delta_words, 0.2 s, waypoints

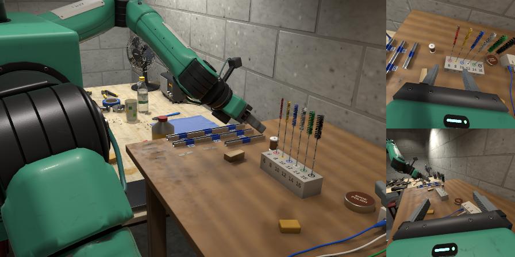R 342 273 459, 3 7 100, 99 -13 -2, 110. L 159 338 874, 70 64 33, 43 0 -90, 60. Camera 488, 1 38 93, 100 -1 0

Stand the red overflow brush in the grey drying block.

R right 0 tipaway 0 L left 23 up 19 near 11 tipaway 0 open 40
